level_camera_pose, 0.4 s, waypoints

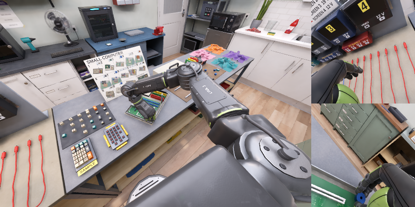R -35 534 361, 1 100 1, 84 0 -54, 12, tips 15 30 124, 24 56 126, 6 58 126, -10 41 57, -22 41 52. L -567 352 -11, 0 100 0, 89 0 -46, 96, tips 15 12 123, 21 -106 124, 4 -106 125, -13 -107 122, -28 -104 102. Base. Head -28 48. Camera 571, 0 74 67, 100 0 0
R491633340501600501584500446012t500500500i500500500m500500500r500500500l500500500 L358588247500600500589500454096t500500500i500500500m500500500r500500500l500500500 B500500500 E500500

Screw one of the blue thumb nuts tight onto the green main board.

R490633340501600500516500401000t501515496i498490496m500490496r500501499
